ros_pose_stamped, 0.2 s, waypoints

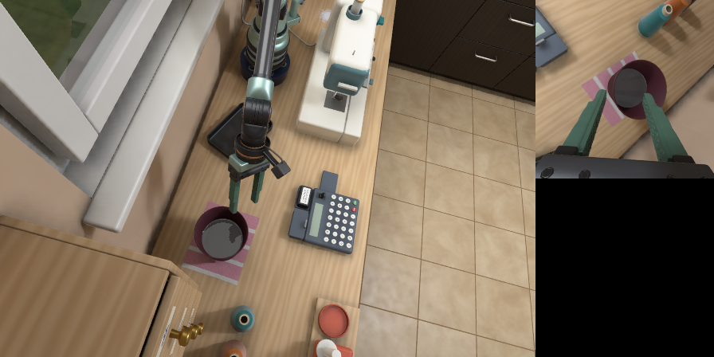R 466 -353 212, 35 -27 -90, 4 -95 30, 50. Camera 652 -491 908, -28 28 -92, 51 85 11
pose: {position: {x: 0.4656, y: -0.3529, z: 0.2123}, orientation: {x: 0.972, y: 0.049, z: 0.175, w: 0.147}}
gripper: {position: 0.0505}

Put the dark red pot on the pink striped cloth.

finished: true
